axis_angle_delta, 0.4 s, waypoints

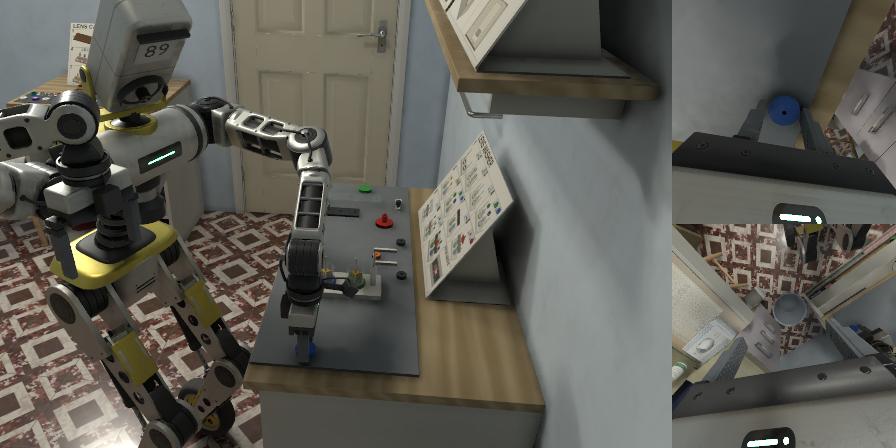R 278 -292 1080, 0 0 -100, 0 100 0, 110. L 480 -43 787, 0 0 -100, 41 -91 -1, 47. Base. Camera 922 -746 1539, -41 76 -50, 87 49 2

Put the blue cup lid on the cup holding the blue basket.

left position: -0.1 0.1 0.8; gripper: 2.9
base: 0.0 0.0 0.0
